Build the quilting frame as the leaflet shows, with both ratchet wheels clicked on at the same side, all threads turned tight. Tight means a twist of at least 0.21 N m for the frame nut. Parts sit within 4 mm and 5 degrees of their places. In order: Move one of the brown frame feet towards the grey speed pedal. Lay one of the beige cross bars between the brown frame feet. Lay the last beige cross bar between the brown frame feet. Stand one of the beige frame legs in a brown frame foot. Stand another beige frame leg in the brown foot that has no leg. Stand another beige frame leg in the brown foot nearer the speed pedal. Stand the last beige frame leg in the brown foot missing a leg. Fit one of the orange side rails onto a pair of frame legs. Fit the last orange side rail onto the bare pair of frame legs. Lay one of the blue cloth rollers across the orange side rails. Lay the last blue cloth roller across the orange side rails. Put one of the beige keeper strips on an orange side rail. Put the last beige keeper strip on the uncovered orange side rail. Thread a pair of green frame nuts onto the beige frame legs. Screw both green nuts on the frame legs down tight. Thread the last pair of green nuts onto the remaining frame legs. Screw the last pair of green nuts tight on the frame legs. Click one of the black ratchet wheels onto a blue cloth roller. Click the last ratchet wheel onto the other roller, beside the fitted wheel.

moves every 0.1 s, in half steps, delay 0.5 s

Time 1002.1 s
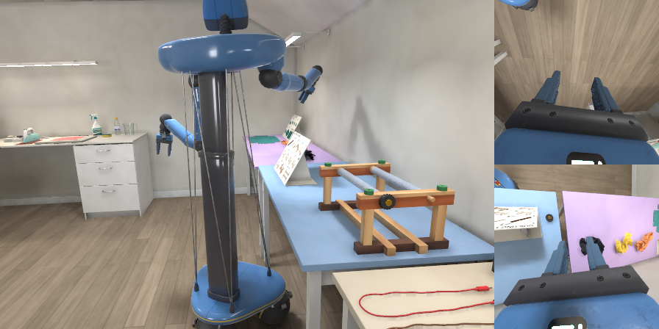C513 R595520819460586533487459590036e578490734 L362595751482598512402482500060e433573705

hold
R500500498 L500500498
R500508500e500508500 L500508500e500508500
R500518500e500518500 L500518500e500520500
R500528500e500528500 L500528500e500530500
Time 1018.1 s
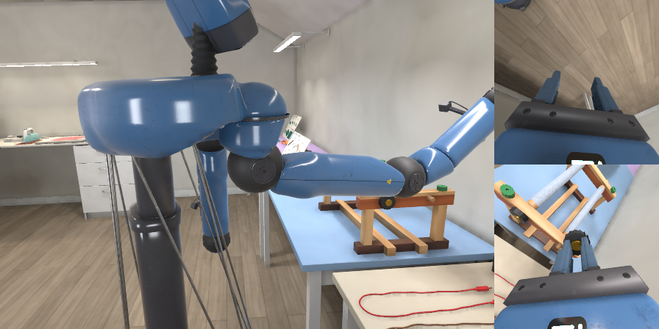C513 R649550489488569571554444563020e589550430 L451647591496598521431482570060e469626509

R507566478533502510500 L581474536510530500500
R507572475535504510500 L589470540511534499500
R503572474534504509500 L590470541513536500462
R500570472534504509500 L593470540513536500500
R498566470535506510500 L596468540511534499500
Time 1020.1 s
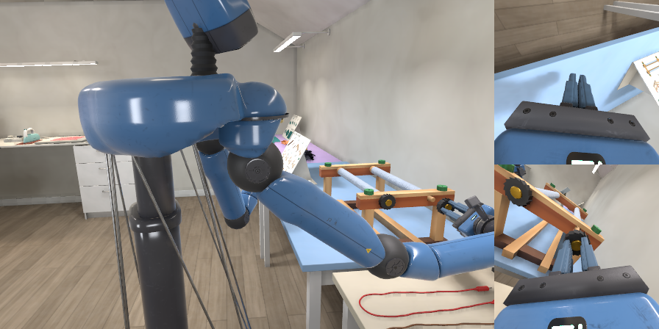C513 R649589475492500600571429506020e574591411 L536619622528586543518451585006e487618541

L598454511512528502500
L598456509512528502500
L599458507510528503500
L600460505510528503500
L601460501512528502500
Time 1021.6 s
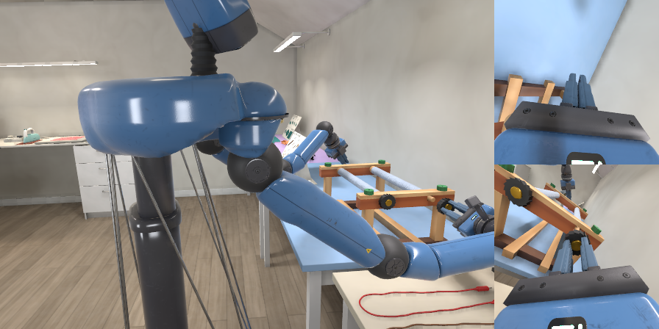C513 R649589475492500600571429506020e574591411 L621588626555576535573436525006e532576560

hold
hold
hold
R498500516 L498500496
R497500533 L499500492
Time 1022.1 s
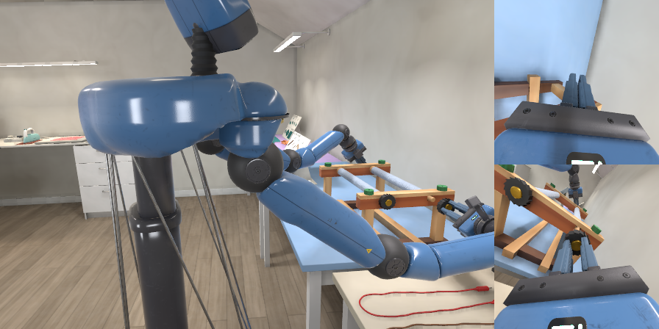C513 R649589475491500600571429506020e574591411 L638590619559574533576436507006e539567556

R496500543 L500500490
R498498542 L501500493
R496500538 L500500490
R496500530 L500498490
R497500520
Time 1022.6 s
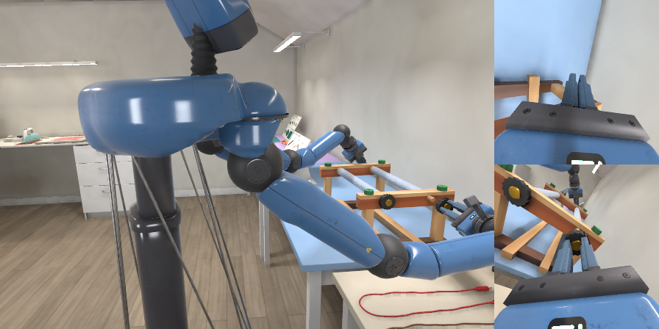C513 R649589477491500600571429506020e574591412 L638590618559573533576436506006e539568556

R499498514 L500500497
R498498512
R498500512
hold
hold
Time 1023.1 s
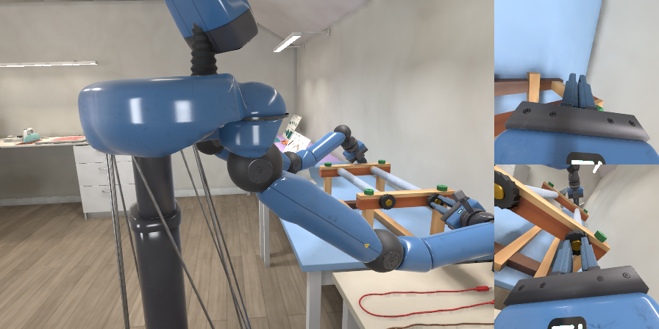C513 R648589488491500600571429506020e574590417 L638590616559573533576436506006e539569555

hold
R498498506 L500498497
R497498513 L501498493
R498500516 L500500490
R498500516 L500500487
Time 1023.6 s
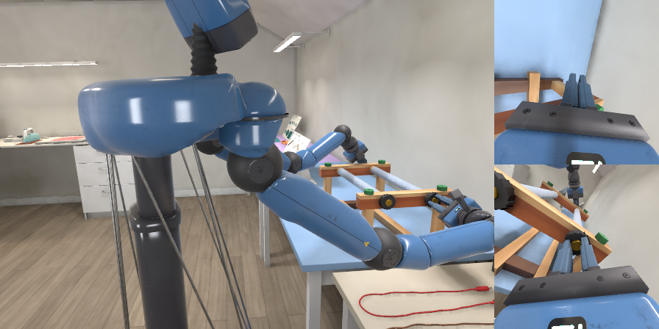C513 R648589490491500600571429506020e574590418 L638590616559574533576436506006e539570555

L502500484
hold
hold
R496500518 L503500480
R495498522 L504500475
R496498525 L505502471
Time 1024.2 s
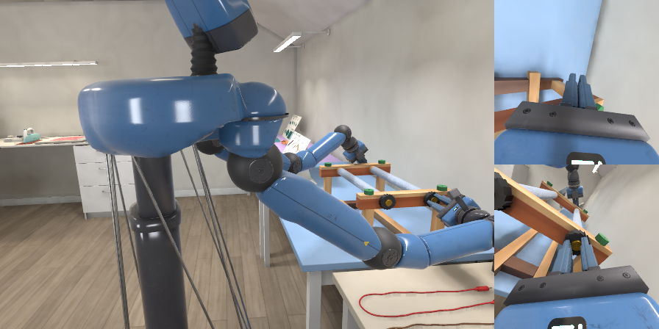C513 R648589491492500600571429506020e574590419 L638590615559573534576436506006e539570554

R495498529 L505502468
L506502467
hold
hold
R494500521 L506502477
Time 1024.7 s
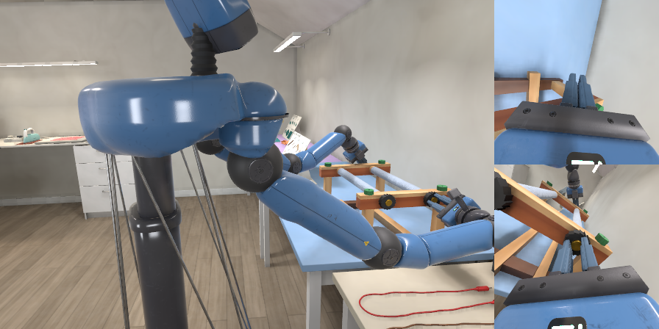C513 R648589492492500600571429506020e574590419 L638590615559573535576435507006e539571554

R496498512 L506502487
R496498505 L504502495
R498498499 L502502504
R499500494 L501502511
R499500492 L499500514
R499498492 L498500516
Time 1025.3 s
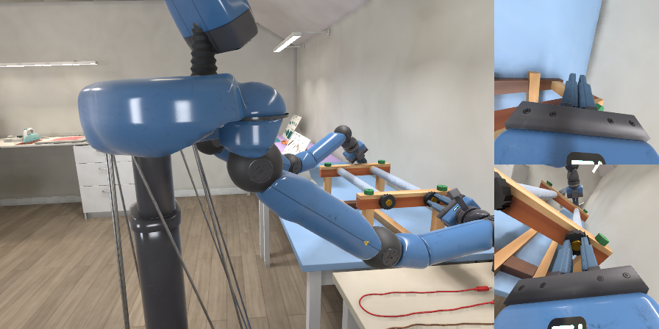C513 R648589492492500600571429506020e574590419 L638590615559573535576435507006e539571553

R499500492 L499498514
hold
hold
R499500494
hold
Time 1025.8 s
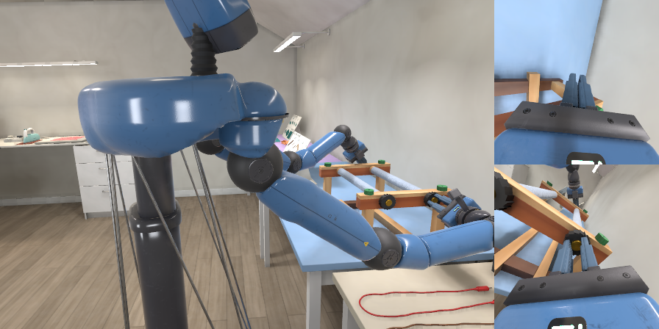C513 R648589491492500600571429506020e574590419 L638590617559574533577436506006e539569555

hold
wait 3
L500496497
hold
hold
hold
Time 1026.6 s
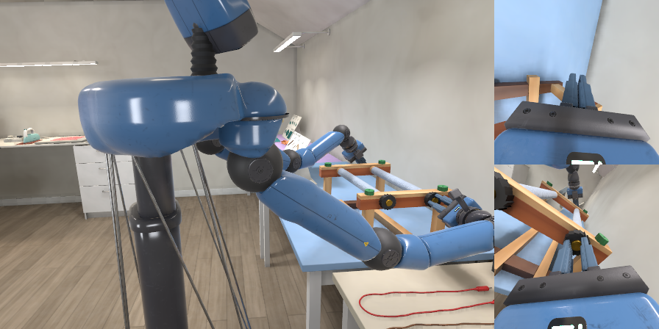C513 R648589490492500600570429506020e574590418 L638590619559573533576436506006e539568556

R498500499
R498500503
R498500506
R498500506
hold
L499500502
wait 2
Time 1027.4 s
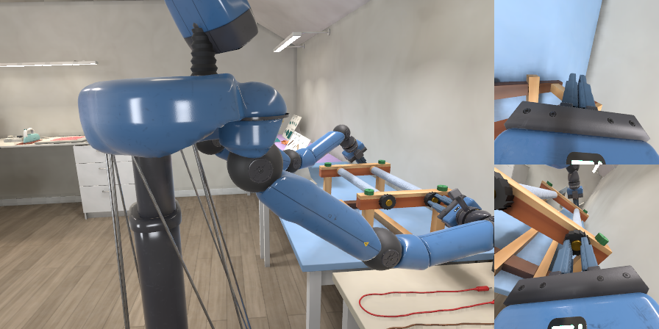C513 R648589491492500600571429506020e574590419 L638590618559573533576436506006e539568556

hold
R496500502
R493500502
R490500503
R489500501
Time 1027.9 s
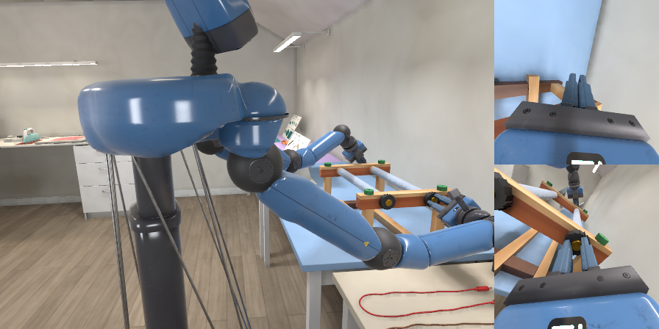C513 R648589491492500600571429506020e574590419 L638590618559573533576436506006e539568556

R490500503
R490500503
hold
hold
hold
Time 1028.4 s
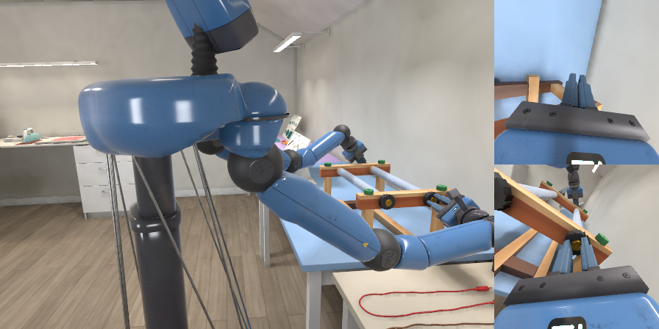C513 R647589492492500600571429506020e573591419 L638590618559573533576436506006e539568556

hold
hold
hold
R492500501
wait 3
L486496514498496499540
R493500502500496500514 L471492530496492499540
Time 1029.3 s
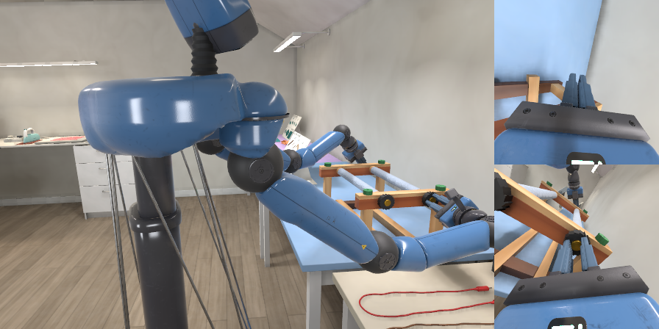C513 R647589492493500600571429505020e572592419 L638590618559573533576436506006e539568556

L445492541491486498540
R493500499 L422494540487478497540
R493500479 L407506534487476497540
R498498458498500499535 L400518526488476498527
R498504445492502494500 L399528517488474498500
R492512440484502488500 L401532509488474498500
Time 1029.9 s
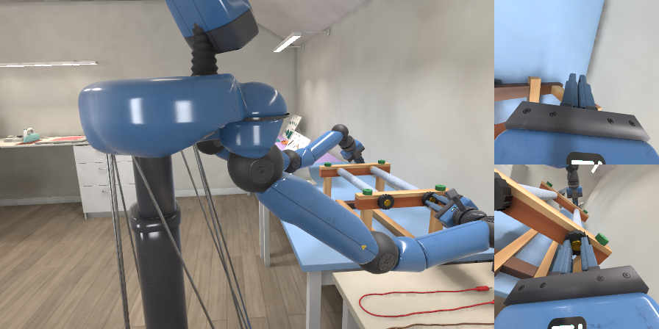C513 R647589492492500600571429505020e572592419 L635590622558574534576436509006e538568558

R485518435480504484500 L401536503490476500500
R481522431475506480500 L400540500490476500500
R473524430475506480500 L400540497491476498500
R473524435476504481500 L400540495491476498500
R478520447481504485500 L402542491490476500500
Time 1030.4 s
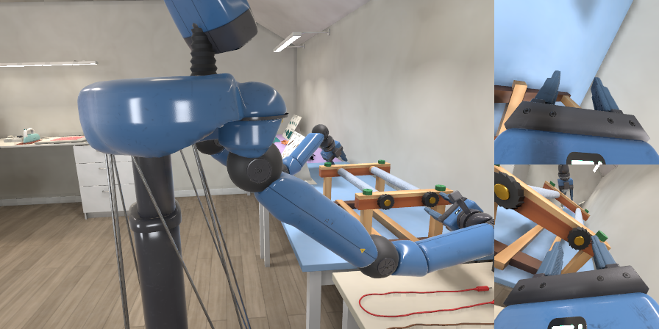C513 R646589484492503600569428507060e571594415 L610593630552576537569436533060e526583560

R484514462486502489500 L403542490490474500500
R491508480492500494500 L405540488491474498500
L410538488491478498500
L429530490493482499500
L448520492494486501500
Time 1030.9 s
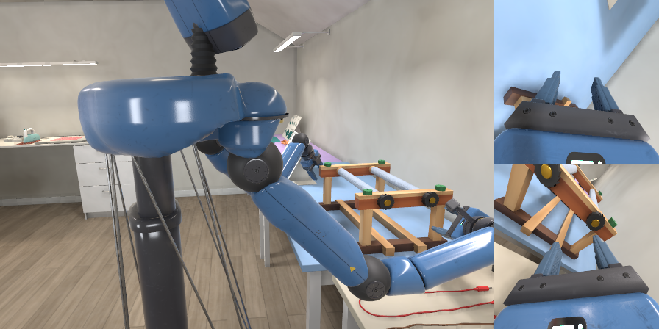C513 R640596465500525597556420521060e563603407 L583603630545579542558439554060e511600556

L474510494
L493504499
hold
L500500500
hold
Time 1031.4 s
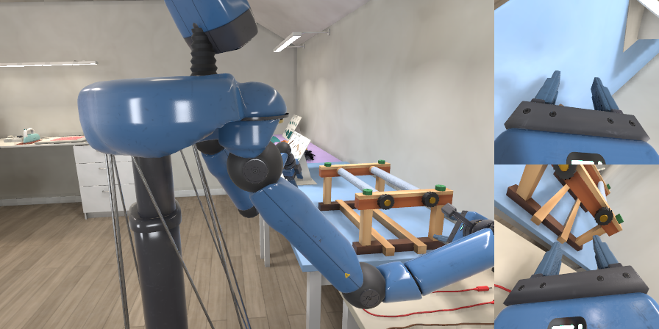C513 R638598460503532595552419526060e561605406 L559613627537582544544443570060e498611549

hold
hold
L499500502
hold
hold
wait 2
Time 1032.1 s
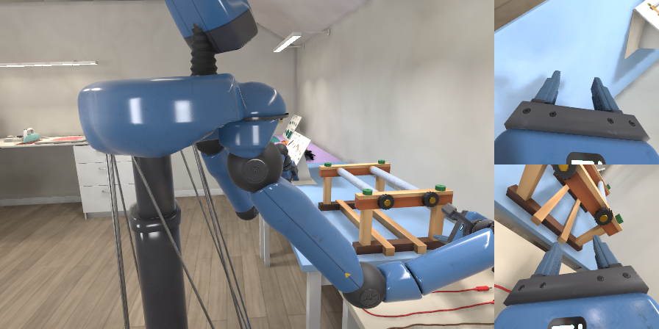C513 R638598460502532595552419526060e561605406 L555615626535583544542444571060e496612547

hold
hold
hold
hold
hold
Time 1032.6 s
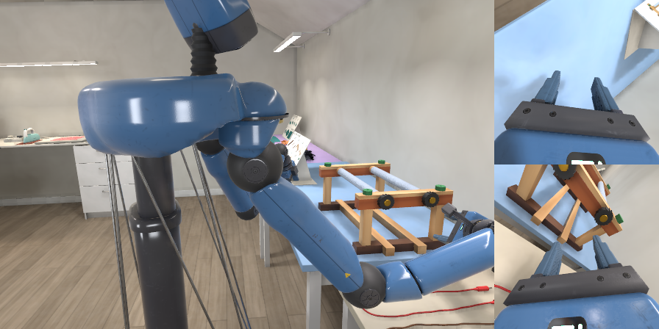C513 R638598460502532595552419526060e561605406 L555615626535583544542444571060e496612547

hold
hold
hold
hold
hold
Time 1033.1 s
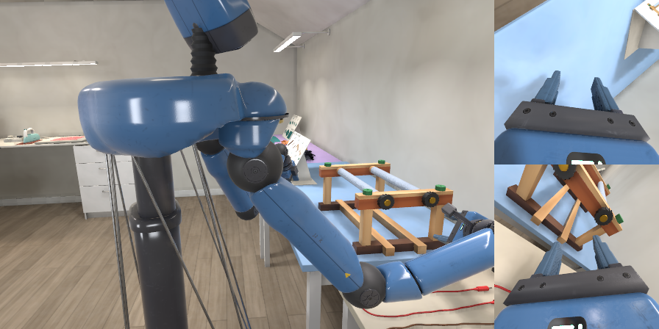C513 R638598460502532595552419526060e561605406 L555615626535583544542444571060e496612547

done
